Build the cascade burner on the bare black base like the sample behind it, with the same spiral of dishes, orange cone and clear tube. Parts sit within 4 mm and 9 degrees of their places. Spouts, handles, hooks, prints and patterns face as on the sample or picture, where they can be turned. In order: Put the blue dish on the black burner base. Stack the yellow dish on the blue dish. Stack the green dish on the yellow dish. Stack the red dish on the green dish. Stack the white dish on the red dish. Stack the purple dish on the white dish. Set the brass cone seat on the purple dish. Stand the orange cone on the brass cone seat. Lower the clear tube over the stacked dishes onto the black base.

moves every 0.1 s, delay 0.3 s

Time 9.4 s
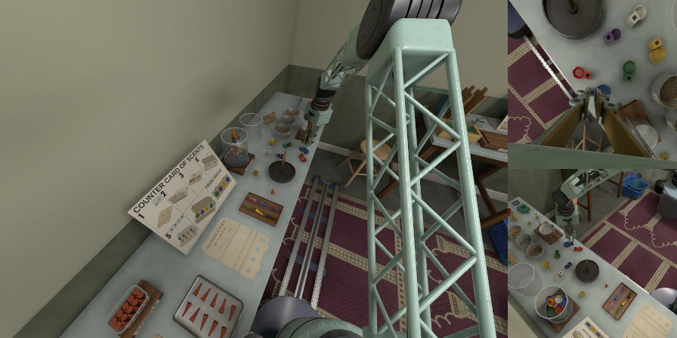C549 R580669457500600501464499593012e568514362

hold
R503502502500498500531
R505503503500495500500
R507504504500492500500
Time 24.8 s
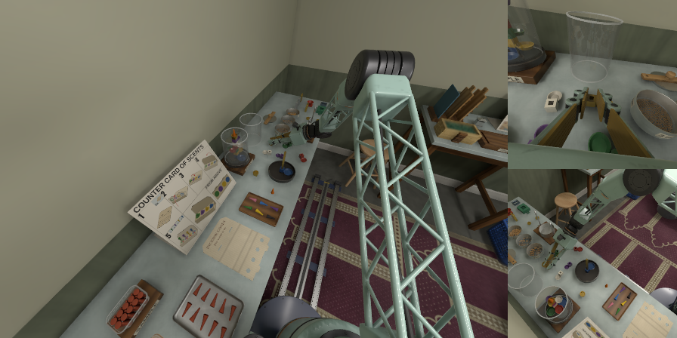C549 R529684480426556539547500588022e578544375

hold
R500492499
R501483497
R502471488
R504464478
R505460469
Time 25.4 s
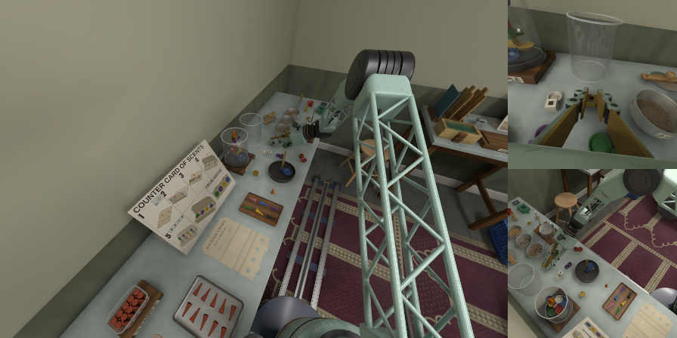C549 R529682479426555539547500588021e578541374

R506461463499497500500
R506464460
R507465457
R507467456499496501500
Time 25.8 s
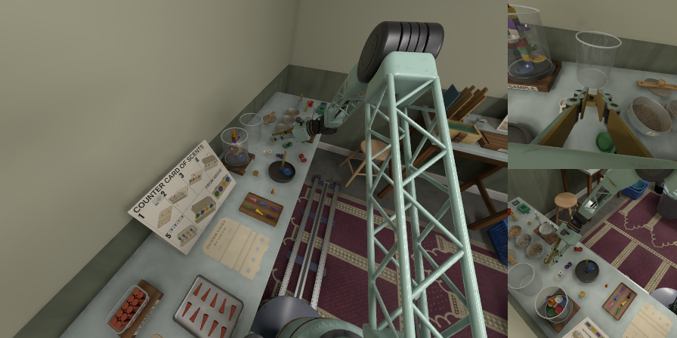C549 R531667469428556541548499588021e579523365

R507468455
R507470455498495501500
R506471453
R508473452498496500500
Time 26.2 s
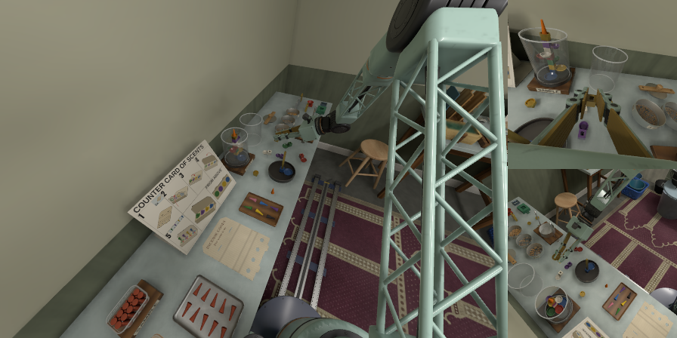C549 R535653451427555540547498588021e582505353

R507476451
R507483454
R506490459499496501500
R504500472
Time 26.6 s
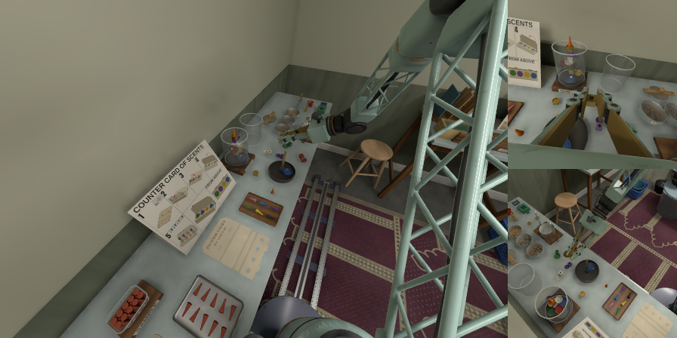C549 R538640432426556538545498589021e584490340

R502508485
R501509495
R501504499499499500500
hold
